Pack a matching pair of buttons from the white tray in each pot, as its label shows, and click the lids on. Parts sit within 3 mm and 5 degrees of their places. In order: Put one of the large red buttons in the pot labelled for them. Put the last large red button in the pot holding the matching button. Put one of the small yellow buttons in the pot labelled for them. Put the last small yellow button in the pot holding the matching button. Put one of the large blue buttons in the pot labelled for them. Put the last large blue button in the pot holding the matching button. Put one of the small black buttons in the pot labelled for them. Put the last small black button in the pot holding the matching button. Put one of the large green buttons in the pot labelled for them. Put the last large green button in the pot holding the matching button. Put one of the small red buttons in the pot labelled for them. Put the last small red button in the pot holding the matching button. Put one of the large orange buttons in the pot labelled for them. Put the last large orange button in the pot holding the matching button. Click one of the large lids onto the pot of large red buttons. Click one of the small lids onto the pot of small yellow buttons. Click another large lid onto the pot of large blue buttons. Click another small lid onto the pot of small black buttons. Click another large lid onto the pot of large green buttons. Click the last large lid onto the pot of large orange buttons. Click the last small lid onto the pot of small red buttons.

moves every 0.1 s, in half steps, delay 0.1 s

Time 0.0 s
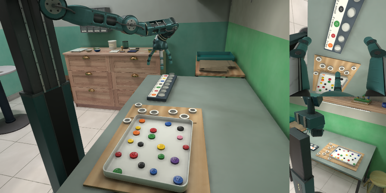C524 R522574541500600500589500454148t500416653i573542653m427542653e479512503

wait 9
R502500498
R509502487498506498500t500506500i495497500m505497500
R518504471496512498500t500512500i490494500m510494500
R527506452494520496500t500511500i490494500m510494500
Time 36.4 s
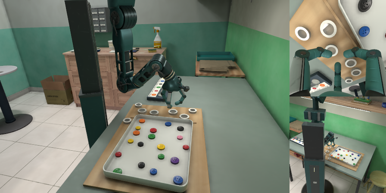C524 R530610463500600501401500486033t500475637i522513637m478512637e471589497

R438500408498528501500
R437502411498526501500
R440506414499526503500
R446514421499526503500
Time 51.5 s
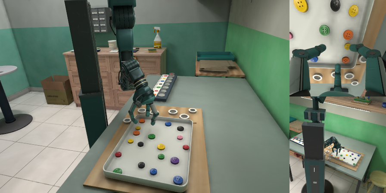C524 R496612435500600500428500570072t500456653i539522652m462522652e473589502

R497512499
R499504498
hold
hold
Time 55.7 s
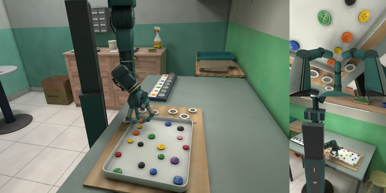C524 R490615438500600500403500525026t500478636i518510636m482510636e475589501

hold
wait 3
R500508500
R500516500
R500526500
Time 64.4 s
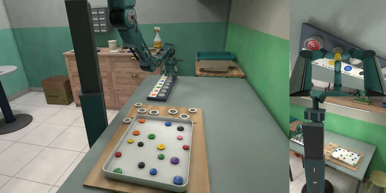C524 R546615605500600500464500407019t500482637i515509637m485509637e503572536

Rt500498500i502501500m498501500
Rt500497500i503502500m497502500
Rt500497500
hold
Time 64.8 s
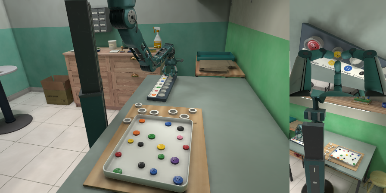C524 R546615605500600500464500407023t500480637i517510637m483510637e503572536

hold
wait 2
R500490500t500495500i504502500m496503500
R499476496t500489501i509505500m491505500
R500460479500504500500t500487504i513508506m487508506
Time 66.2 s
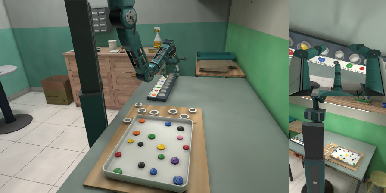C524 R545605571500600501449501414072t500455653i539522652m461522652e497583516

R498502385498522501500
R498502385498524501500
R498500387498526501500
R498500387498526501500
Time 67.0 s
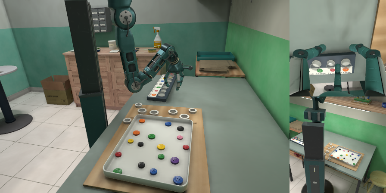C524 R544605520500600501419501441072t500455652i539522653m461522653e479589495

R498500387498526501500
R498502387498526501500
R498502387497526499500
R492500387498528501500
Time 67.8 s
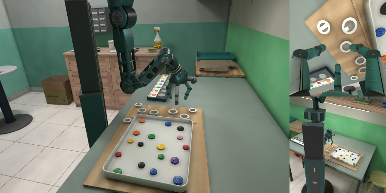C524 R539605471500600501403500477072t500455652i539522653m461522653e477589492

R447502399496528501500
R441502405496528501500
R432500410498526501500
R424500417498528501500
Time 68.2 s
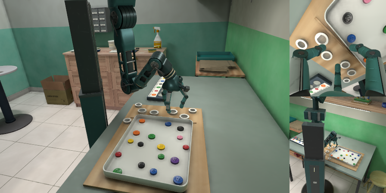C524 R527605450500600500400500497072t500455652i539522653m461522653e477589490

R417500423499530503500
R411500431499530503500
R406500439498528501500
R403500444499526503500
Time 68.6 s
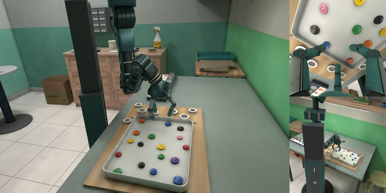C524 R511605436501600500401500517072t500455652i539522653m461522653e477589488

R401500445501526502500
R401500445501524502500
R400502448499522503500
R404506448499520503500
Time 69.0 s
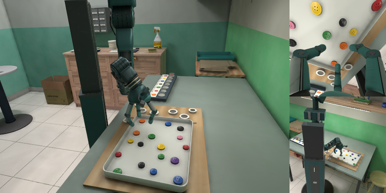C524 R487605423501600501407500537072t500455652i539522653m461522653e473588481

R412512452499514503500
R432524463501504502500
R454534474500496500500
R475530487498494501500
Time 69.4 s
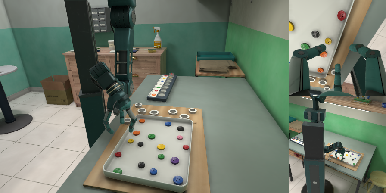C524 R470609414501600501410500544072t500455652i539522653m461522653e469587475

R490522495499494503500
R500512500
hold
R500500500
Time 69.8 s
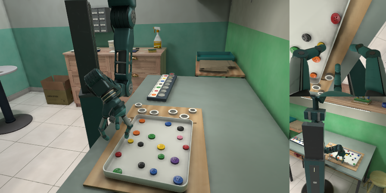C524 R468613413500600500409500541072t500455652i539522653m461522653e469587476

hold
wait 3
R500506500
R502514499
R502522499
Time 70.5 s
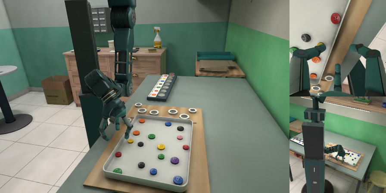C524 R468615413500600500409500541072t500455652i539522653m461522653e469587476

R500524500
R500518500
R500510500
R500506500
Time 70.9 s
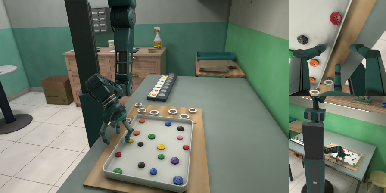C524 R468618413500600500409500541072t500456652i539522653m461522653e470587478

hold
R506506505
R514504510t500499501
R516504512
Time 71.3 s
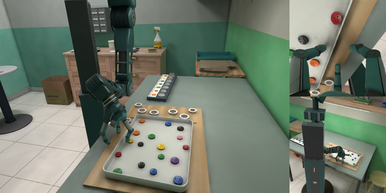C524 R469618413501600499409501541072t500456652i539522653m461522653e470587478

R514504510
R508502506
R503498503
hold
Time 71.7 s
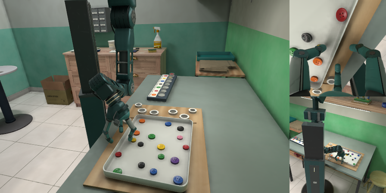C524 R471618415500600500409501541072t500456653i539522653m461522653e471588480

hold
hold
R503492501t500503496i497498496m503498496
R508484500500498500500t500508490i493496488m508496488
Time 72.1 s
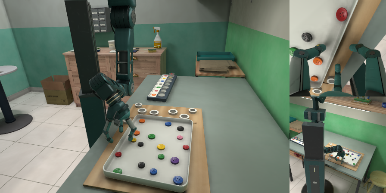C524 R471618415500600500409500541072t500455653i538522653m461522653e471588480

R528484495500492500500t500511486i490494484m510494484
R548490491500486500500t500511488i491495488m509495488
R553496490500482500500t500509493i491495494m509495494
R548500491500482500500i491495498m509495498
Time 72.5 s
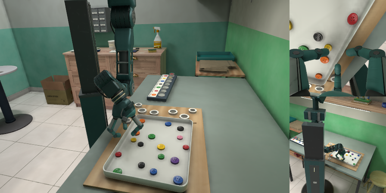C524 R478615414500600500406500534046t500468638i527516637m473516637e472587478

R532502496499488498500t500503499i495497500m505497500
R518504498499494498500t500503499i496497500m504498500
R508502500t500505499m502499500
R502500499500498500500t500499499i497498499m503498499
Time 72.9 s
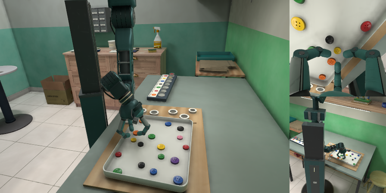C524 R485616413500600500404500526032t500473636i520512637m480512637e473587476

Rt500500499i495497498m505497498
Rt500503500i499500500m501500500
Rt500503500i498499499m502499499
R500500500t500502501i502501501m498501501
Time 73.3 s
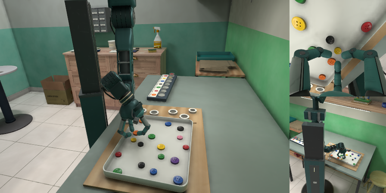C524 R485615413500600500403500526026t500476636i517510636m483510636e473587476

Rt500502501
hold
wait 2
R500508500500498500500
R500518500500496500500
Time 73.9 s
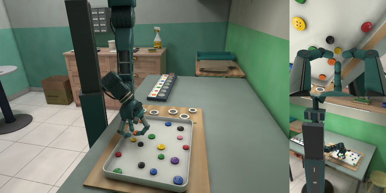C524 R485615413500600500403500526026t500479637i518511636m482511636e473587476

R498528501500494500500
R498532501500494500500
R500526500500496500500
R500518500
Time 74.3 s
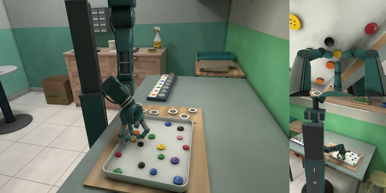C524 R484621413500600500402500522026t500479637i518511636m482511636e473587478

R500508500500498500500
hold
hold
hold
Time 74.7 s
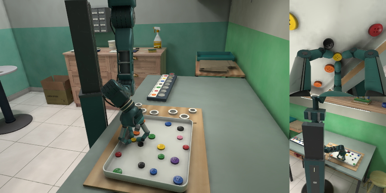C524 R484623413500600500402500521026t500479637i518511636m482511636e473587478

Rt500503500i498499500m502499500
Rt500505500i496498500m504498500
Rt500505500
Rt500505500i496498500m504498500
Rt500500499i499499499m501499499
Rt500502497i495497496m505497496
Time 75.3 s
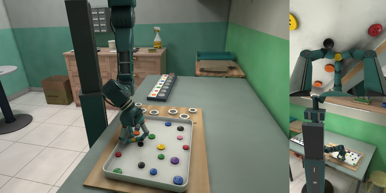C524 R484623413500600500402500521019t500483637i516509637m484509637e473587478

Ri495497496m505497496
Rt500504498i494497497m505497497
Rt500505498m506497497
Ri493496496m507496496
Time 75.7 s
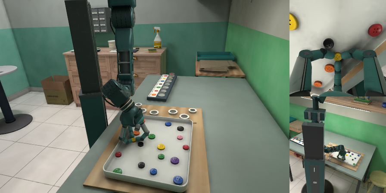C524 R484623413500600500402500521019t500482636i515509636m485509636e473587478

Rt500506497
Ri492495495m508495495
R500500500
R500496500t500507496i491495494m509495494
R500486500
R503474501
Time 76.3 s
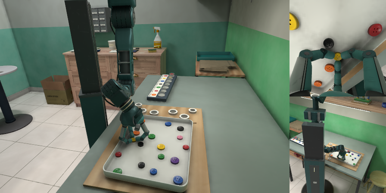C524 R484622413500600500402500521019t500483637i515509637m485509637e473587478

R506452505
R512436511
R538444534
R565464559500496500500
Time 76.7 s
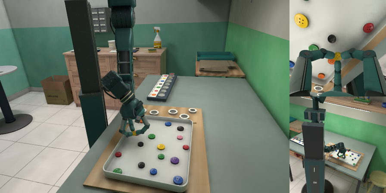C524 R486613414500600500402500521019t500483637i515509637m485509637e473587475

R578482574500488500500
R581494577500482500500
R583500577502480499500
R582502575501478497500
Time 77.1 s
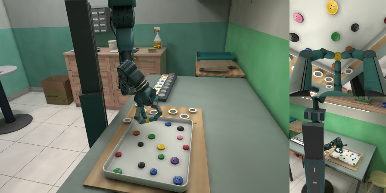C524 R501608428499600499401499513019t500483637i515509637m485509637e476588484

R580502576501478497500
R580502576502476499500
R577500579502476499500
R574500584501476497500
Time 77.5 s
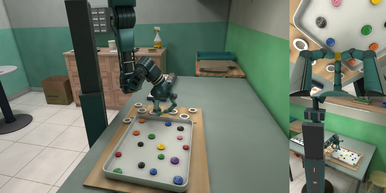C524 R519608445499600500400499496019t500483637i515509637m485509637e476589491

R568500590501474497500
R559500595501474497500
R547502598501476497500
R540502603502476499500
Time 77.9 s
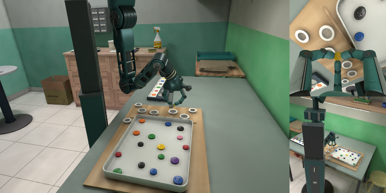C524 R533608464499600500403499478019t500483637i515509637m485509637e475589494

R532500607502474499500
R523500608501474497500
R513502609501476497500
R507502611500476500500
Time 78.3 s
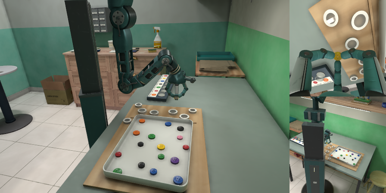C524 R540608487500600500408500460019t500483637i515509637m485509637e473589495

R505500611500474500500
R508500613502474499500
R507500611502474499500
R507500611502476499500
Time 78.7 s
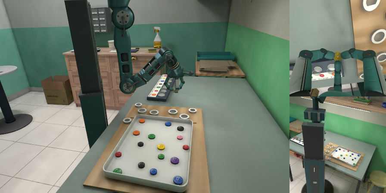C524 R542608511500600499418499443019t500483637i515509637m485509637e474589494

R507500611503476501500
R506500613503474501500
R506500611502474499500
R507502611502476499500
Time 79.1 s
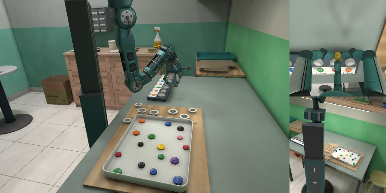C524 R543608535500600499430499429019t500483637i515509637m485509637e483588498

R507502611502478499500
R507500611502478499500
R507498611502480499500i491494494m509494494
R506500613503480501500i491494494m509494494
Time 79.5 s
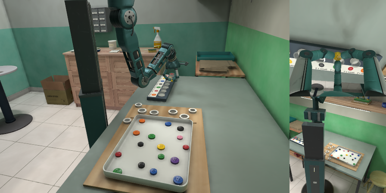C524 R544608559500600499443499418019t500483637i515509637m485509637e492586509

R506500613503482501500i491494494m509494494
R507500609502484499500i491494494m508494494
R508500605502486499500i492494494m508494494
R506500599502488499500i492493494m508494494
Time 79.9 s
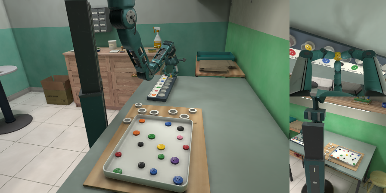C524 R545608584500600500455499411019t500483637i515509637m485509637e499580523

R505502582502490499500i492493494m508494494
R505506563502490499500i492493494m508493494
R504510541i492493494m508493494
R504510520502496499500i492493494m508493494
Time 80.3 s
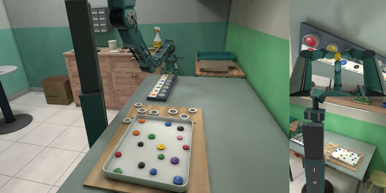C524 R546609602500600500463499407019t500483637i515509637m485509637e503573535

R502506506i492493494m508493494
Ri492493494m508493494
R500500500i492493494m508493494
Ri492493494m508493494
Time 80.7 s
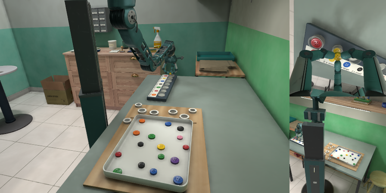C524 R546610605500600500464500407019t500483637i515509637m485509637e504572536

Ri492493494m508493494
Ri492493494m508493494
Ri492493494m508493494
Ri492493494m508493494
Ri492493494m508493494
Ri492493494m508493494
Ri492493494m508493494
R500506500i492493494m508493494
R501514502i492493494m508493494
R500518500i492493494m508493494
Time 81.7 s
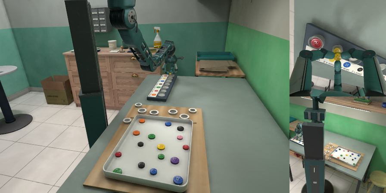C524 R546611605500600500464500407019t500483637i515509637m485509637e504572536

R498520501i492493494m508493494
R498516501i492493494m508493494
R500510500i492493494m508493494
Ri492493494m508493494
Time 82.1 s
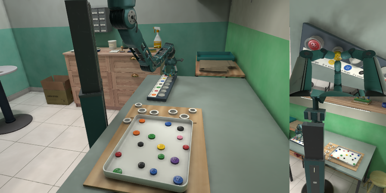C524 R546615605500600500464500407019t500483637i515509637m485509637e503572536

R500502500i492493494m508493494
Ri492493494m508493494
R500500500i492493494m508493494
Rt500505497i494494495m506495495
Rt500502499i498498499m502498499
Rt500499500i501500500m499500500
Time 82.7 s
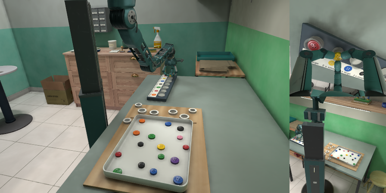C524 R546615605500600500464500407019t500482637i515509637m485509637e503572536

Rt500498500i501501500m499501500
Rt500497500i502501500m498501500
Rt500495500i505503500m495503500
Rt500494500i506503500m494503500
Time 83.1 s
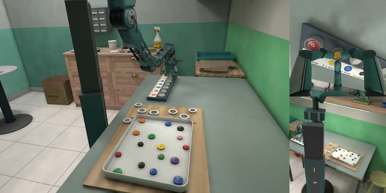C524 R546615605500600500464500407021t500481637i516509637m484509637e503572536

hold
hold
hold
hold
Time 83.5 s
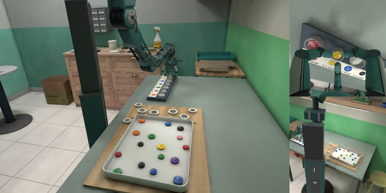C524 R546615605500600500464500407034t500475637i522513637m478513637e503572536

hold
R500490500t500498500i502501500m498501500
R499478496t500493500i506504500m494504500
R499460484500502500500t500489506i511506508m489506508
R499452465500506500500t500484515i514508515m486508515
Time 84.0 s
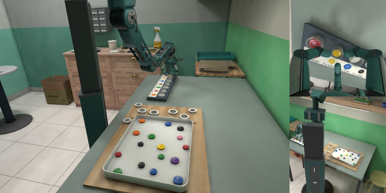C524 R546611604500600500464500407046t500469638i527516638m473516638e503573535

R500464433498510501500t500487514i509505512m491505512
R498480406498512501500i506504508m494504508
R496492394500514500500t500497503
R498498394500516500500
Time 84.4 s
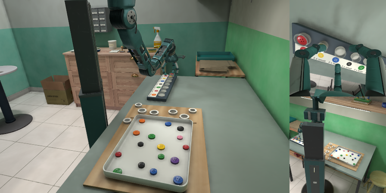C524 R546605589500600501457501410070t500456652i538522651m462522651e502577529

R498502394498516501500t500500499
R498502394498516501500t500500499
R498502394498518501500
R498500392498518501500
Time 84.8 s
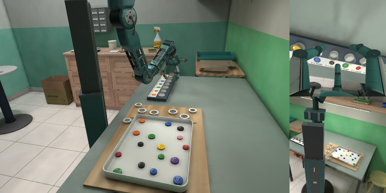C524 R545605566500600501446501416072t500456652i538522652m461522652e496584515

R498500392498518501500
R496502394498518501500
R497502396498516501500
R498500394498516501500
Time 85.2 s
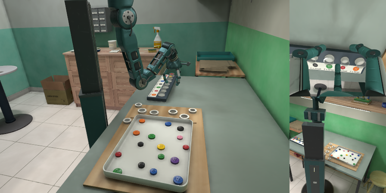C524 R544605542500600501435501424072t500456652i538522652m462522652e489587503

R498500394498518501500
R498500394498518501500
R499500396498516501500
R497500396498516501500
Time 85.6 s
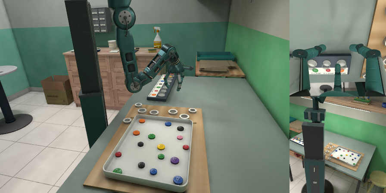C524 R544605519500600501426500433072t500456652i538522652m462522652e481589496

R496502394498518501500
R498500394498518501500
R496500394498518501500
R494500395498520501500
